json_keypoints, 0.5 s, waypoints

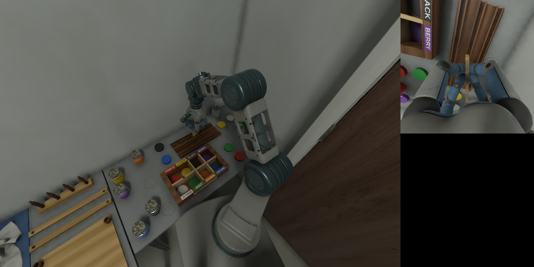R 573 -22 104, -1 1 -100, 98 -21 -1, 11, tips 0 -15 157, 15 0 157, 0 15 156, -15 0 156. Base. Camera 12 139 757, 61 -20 -77, -31 -95 0
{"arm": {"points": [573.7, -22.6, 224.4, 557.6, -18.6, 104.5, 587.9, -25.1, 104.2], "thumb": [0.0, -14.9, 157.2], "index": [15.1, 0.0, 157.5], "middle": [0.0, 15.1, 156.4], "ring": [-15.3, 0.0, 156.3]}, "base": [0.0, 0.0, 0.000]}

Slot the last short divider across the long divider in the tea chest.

{"arm": {"points": [463.8, 34.4, 236.3, 448.0, 30.6, 117.0, 466.7, 37.6, 116.0], "thumb": [0.0, -2.1, 150.5], "index": [-3.7, 0.0, 146.9], "middle": [0.0, -0.5, 147.4], "ring": [0.3, 0.0, 148.1]}, "base": [0.1, 0.0, 0.000]}
